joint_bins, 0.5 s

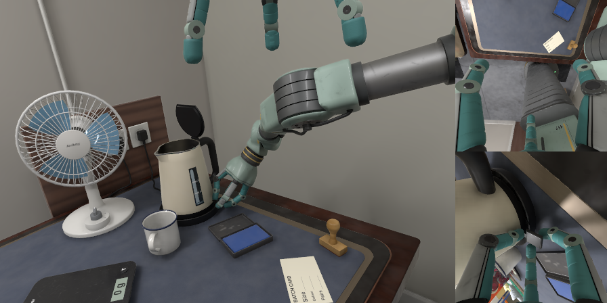R joints 80 7 119 68 110 80 -89, 624 -480 38, 61 13 -78, -70 55 -46, 26, tips 0 -21 146, 20 11 146, -16 9 146. L joints 123 -2 -88 71 -104 126 -58, 446 -71 462, 0 0 -100, 0 -100 0, 142, tips 0 82 147, 71 -41 147, -71 -41 147. Torso joints 371. Camera 439 252 462, 19 -92 -34, -98 -16 -11

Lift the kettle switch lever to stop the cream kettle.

128 128 127 127 126 128 130 4 128 140 124 114 120 122 140 121 121 128 128 128 128 128 128 128 255 128 128 128 128 128 128 128 128 128 128
